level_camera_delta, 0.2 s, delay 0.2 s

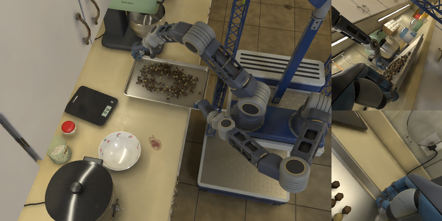R -158 1286 1100, -6 100 1, -97 -7 23, 0, tips 17 36 101, 16 51 105, 5 44 105, -11 42 102. L 147 1287 801, -31 82 48, 45 58 -69, 0, tips 13 -30 104, 18 -41 105, 3 -40 103, -10 -47 102. Camera 1341, -1 86 52, 100 1 0

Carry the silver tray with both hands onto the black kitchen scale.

R465499481502500499500t500521488i501478490m499490493r500500500 L466499482501499498500t504465480i497521489m501505497r500505498
